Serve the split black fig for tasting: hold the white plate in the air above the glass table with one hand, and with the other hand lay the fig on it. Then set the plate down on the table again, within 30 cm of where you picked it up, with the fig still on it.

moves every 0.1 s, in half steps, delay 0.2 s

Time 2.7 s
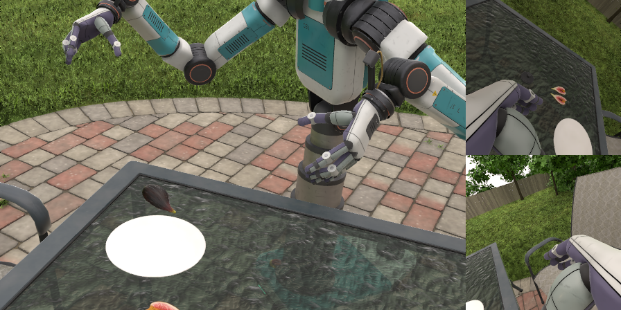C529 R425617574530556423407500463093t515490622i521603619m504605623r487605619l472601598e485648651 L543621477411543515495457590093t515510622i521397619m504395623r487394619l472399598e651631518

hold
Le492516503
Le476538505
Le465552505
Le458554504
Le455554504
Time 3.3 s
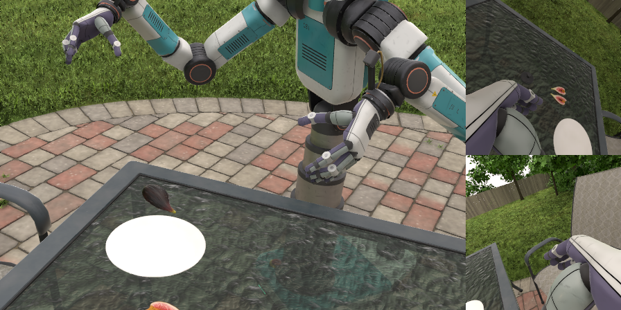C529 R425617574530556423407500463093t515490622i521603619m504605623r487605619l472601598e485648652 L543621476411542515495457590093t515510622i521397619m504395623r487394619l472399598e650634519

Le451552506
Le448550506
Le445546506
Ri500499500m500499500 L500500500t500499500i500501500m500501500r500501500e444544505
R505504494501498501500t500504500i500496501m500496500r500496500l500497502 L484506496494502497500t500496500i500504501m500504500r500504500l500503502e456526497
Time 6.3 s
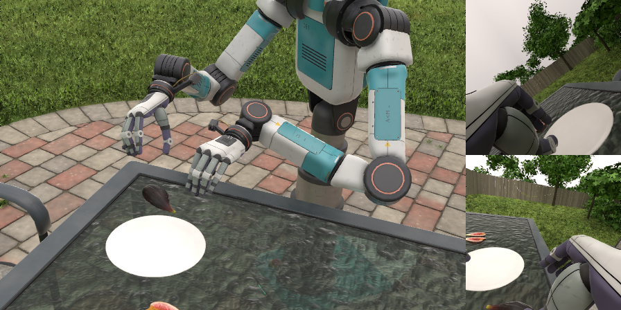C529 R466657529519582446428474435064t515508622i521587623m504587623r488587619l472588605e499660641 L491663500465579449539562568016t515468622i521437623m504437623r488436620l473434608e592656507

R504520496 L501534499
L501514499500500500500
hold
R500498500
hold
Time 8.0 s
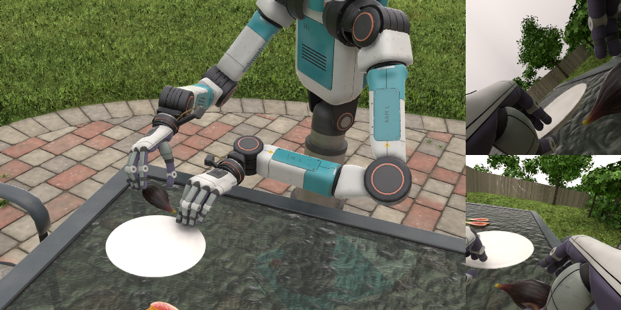C529 R468675523519582446428474435064t515508622i521587623m504587623r488587619l472588605e500661642 L487680496464576446546565561016t515468622i521437623m504437623r488436620l473434608e594656507

R501506499
hold
Lt499501499
Rt500502500i500498500m500498500r500498500l500499500
Rt500505500i500494500m500495500r500495500l500496501
Rm500495500l500497501
Ri500495500m500495500r500495500l500500501
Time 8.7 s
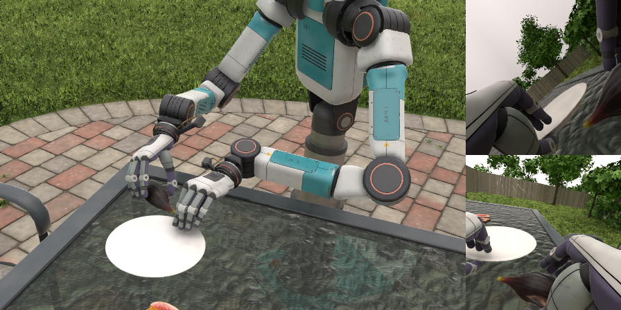C529 R469679522519582446428474435062t515509622i521586623m504586623r488586619l472587605e501662641 L486681494464576446546565561016t515468622i521437623m504437623r488436620l473434608e593656507

Rt500502500i500495500m500495500r500495500l500499500
Rt500502500i500495500m500495500r500495500l500496501
Rt500502500i500495500m500495500r500495500l500497501
Rt500503500i500495500m500495500r500495500l500499500
Rt500503500i500495500m500495500r500495500l500497501
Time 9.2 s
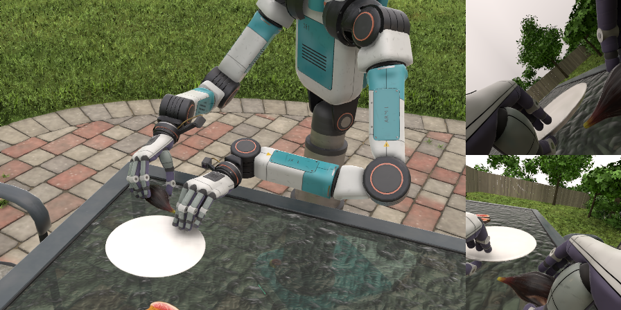C529 R469679522519582446428474435048t515514622i521577623m504578623r488578620l472583606e501662641 L486681494464576446546565561017t515469621i521437623m504437623r488436620l473434608e593656507

Rt500504500i500495500m500494500r500495500l500496501
Rt500505500i500495500m500494500r500495500l500495501
Rt500506499i500494500m500493499r500495500l500495501
Rt499502499i500493500m500492499r500494500l500495501
Rt499502499i500492499m500497499r500494500l500494500
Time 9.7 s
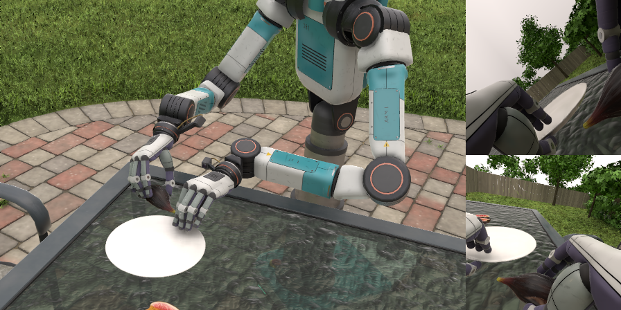C529 R469679522519582446428474435044t516514623i521572623m504574624r488571620l472578607e501661641 L486681494464576446546565561017t515469621i521437623m504437623r488436620l473434608e593656507

Ri500490499r500493500
Rt499506499i500494499m500497499r500493499l500495500
Rt499511498i499492499m500495499r500496499l500494500
Rt499512498i499491499r500495499l500493500
Rt499513498
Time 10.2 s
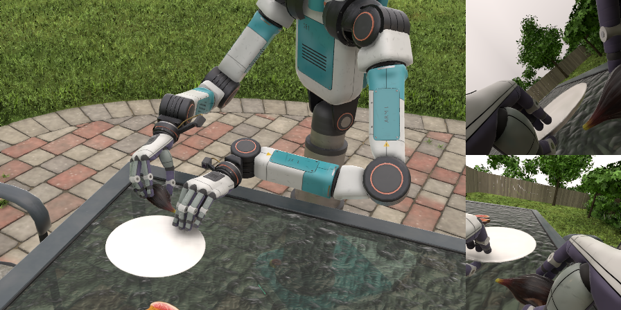C529 R469679522519582446428474435043t516512623i521569624m504571623r487567621l472569608e501661641 L486681494464576446546565561017t515469621i521437623m504437623r488436620l473434608e593656507

R501498501m500495499l501497500
R500492500i500491499
R500472500
R500448500500498500500t499514498r501496499l500499500 Lt500500501
R500426500500488500500i500491499m500496499
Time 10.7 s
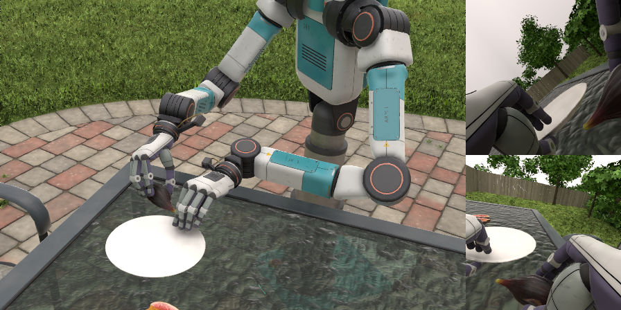C529 R469678522519582446428474435041t516512623i521567623m504570623r487566620l473563608e501661641 L486681494464576446546565561017t515468621i521437623m504437623r488436620l473434608e593656507

R499414499500480500500l500499500
R499408499500474500500m500496499
R499412499500474500500 Lt501500500
R499426499499478499500
R500446500499482499500
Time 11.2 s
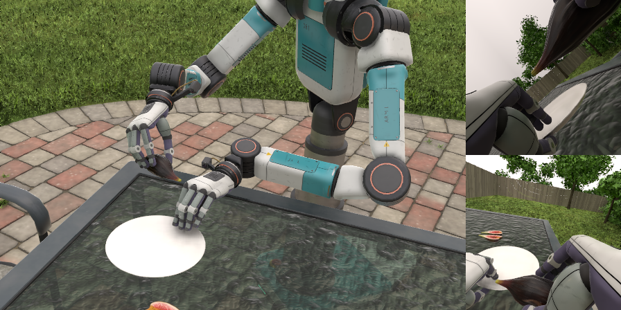C529 R469656522527582450440474425041t516512623i521566623m504569623r487565620l473562608e491653640 L486681494464576446546565561016t515468622i521437623m504437623r488436620l473434608e593655507

R499472501500490500500
hold
hold
hold
Rm500496499 Lt500496500i500504499m500503500r500504500l500506500
Lt500495500i500505499m500504500r500506500l500508500
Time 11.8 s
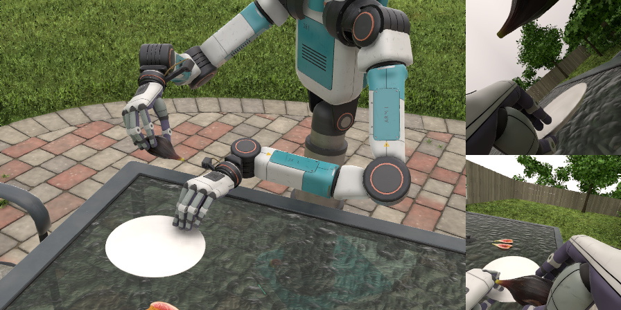C529 R469647522532582453448474419041t516512623i521566623m504569623r487565620l473562608e484646638 L486681494464576446546565561016t515468622i521437623m504437623r488436620l473434608e593656507

Lt500500499m500504500r500506500l500508499
Lt500501499i500501500m500504500r500506500l500507499
Lt500501500m500504500r500506500
Li500501500m500504500r500505500l500502500
Li500504499m500505500l500501500
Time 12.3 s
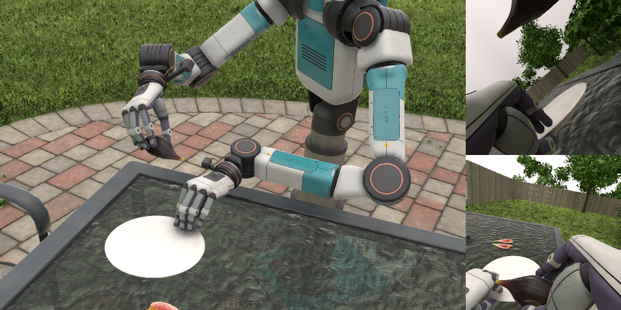C529 R469647522532582453448474419040t516512623i521566623m504569623r487565620l473562608e484646638 L486681494464576446546565561011t515467622i521441622m504442623r488444620l472445607e593656507

Li500505499m500505500
Li500504499
Li500504499
Lt501492498i500501500
Lt501485496i500504499m500503499
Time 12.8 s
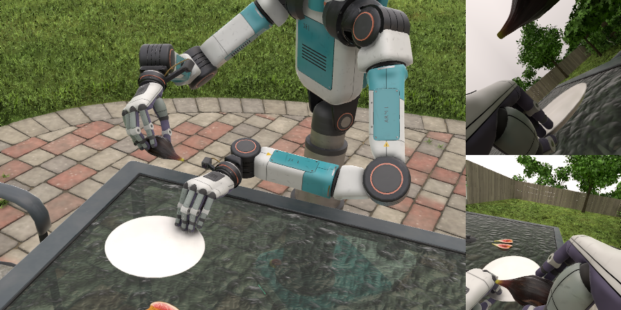C529 R469647522532582453448474419040t516512623i521566623m504569623r487565620l473562608e484646638 L486681494464576446546565561005t515467622i521446621m504449623r488448620l472446607e593656507

Rl500499500 L506492505t502480493i499507498m500505498r500505500l500504499
L513478515497500500500t502482493m500506497
L524474533496500502500t502482493i499508497m501509496r501506498
L537482554496500504500r501506497
L547492566496500504500m501507497
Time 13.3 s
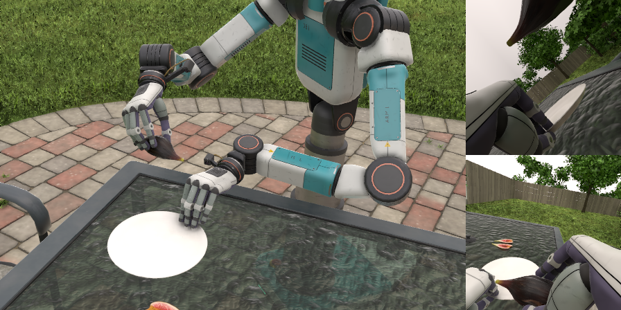C529 R469647522532582453448474419040t516512623i521566623m504569623r487565620l473561608e484646638 L488678496464575445546566560000t515462622i521449620m504449623r487449621l472450606e594655507

L550496572494500503500r501503499e526514525
L552498573494500503500e523514525
L552498573493500504500e524518530
L552498573493500504500e525520535
L551498575496500504500e524518539
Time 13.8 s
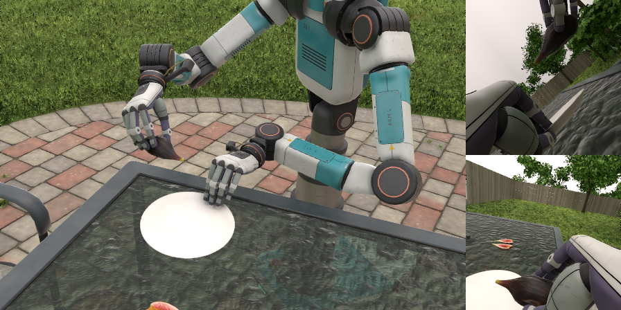C529 R469647522532582453448474419040t516512623i521566623m504569623r487565620l473561608e484646638 L501676515461572442544570556000t516462622i520449620m504451623r488451620l472451606e601659513

L552498573496500504500e523516540
L550498572494500503500e523516540
L550500572492500506500e526518546
L550500572489498509500e539518564
L549500571483498512500e540514565
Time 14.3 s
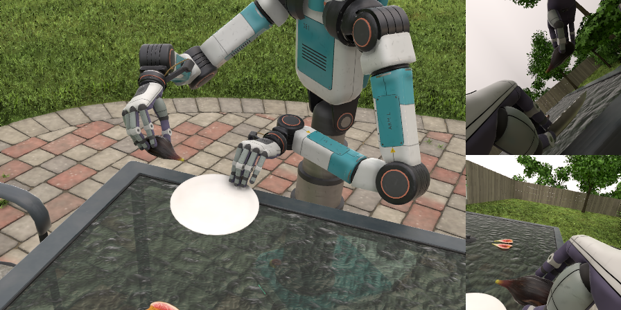C529 R469647522532582453448474419040t516512623i521566623m504569623r487565620l473561608e484646638 L515676535458567438541574552000t516462622i520449620m504451623r488451620l472451606e608664523

L547502566478500515500t500482492e540510562
L539510552475500515500e531506551
L522522532478500515500e512504531
L509520514485500510500
L503510506r500505498
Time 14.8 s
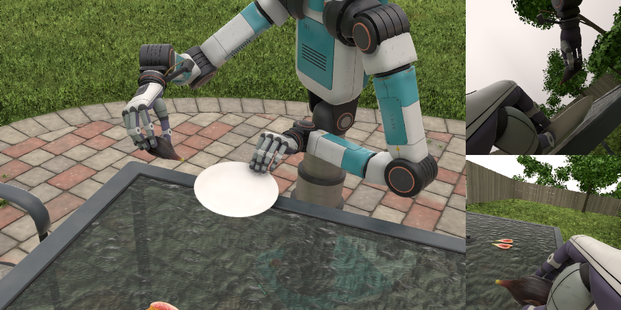C529 R469647522532582453448474419040t516512623i521566623m504569623r487565620l473561608e484646638 L527677552451549427531587538000t515462622i520448620m504451623r488451620l472451606e618667539

hold
L500500500501500501500
hold
hold
hold
hold
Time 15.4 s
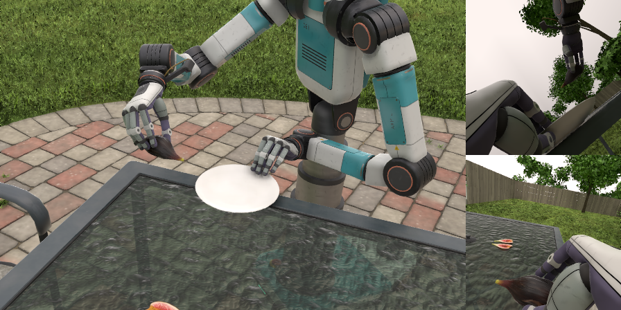C529 R469647522532582453448474419040t516512623i521566623m504569623r487565620l473561608e484646638 L527679553450544425529590534000t515462622i520449620m504450623r486450621l472451606e618668541

hold
L501500499
Lt501483493i500507497r502506497
L500500500
hold
L500500500499500501500t500487495i500506498m500505497r501505498
L500500500497500503500t500496498i500502499m500502499r500502499
L501502501493500504500t500501500i499500500m500499500r500499500
L501506501489500509500i499499500l500499500e503502508
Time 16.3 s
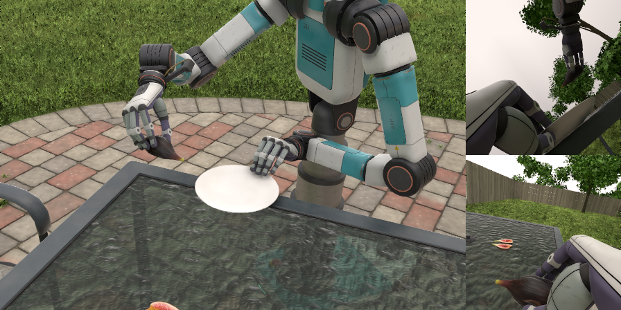C529 R469647522532582453448474419040t516512623i521566623m504569623r487565620l473561608e484646638 L527679553450543425528590533000t515462622i521448620m504450623r487450620l472451606e618668541

L501508501486502512500m500499500r500499500l500498500e508502518
L501508501485502510500t500501500i500499501m500499500r500499500e505502513
L500506497486500509500t500503500i500497501m500497500r500497500l500497501
R500498500 L495508487483500506500t500507500i500493502m500492500r501494499l500492502
L492510476479500502500t500509500i500490502m500489499r501487499l500488501
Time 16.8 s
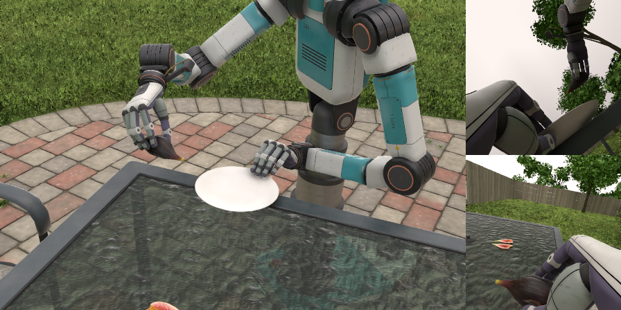C529 R469647522532582453448474419040t516512623i521566623m504569623r487565620l473561608e484646638 L527681553446530421521595522003t515464622i521446621m504448623r487447621l472449606e618668543

L491510472477502498500t500510500i500488502m500488500r500486499l500487501
L492510476480502495500t500505500i500491501m500490500l500488500
L495506487487502496500i500495500r500495500l501492500
Lt500499500
L501500501500500500500
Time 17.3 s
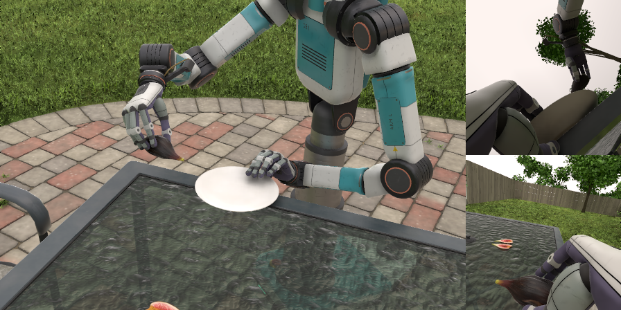C529 R469647522532582453448474419040t516512623i521566623m504569623r487565620l473561608e484646638 L525683547445515418521598504028t515475622i521432623m504433623r487432619l472431608e615668539

hold
L500500500
hold
Lt500496500i500504500m500504500r500504500l500503500
Lt500494500i500505500m500506500r500506500l500504500
Li500506500r500506500l500504500
Lt500495500i500506499m500506500r500506500l500504500
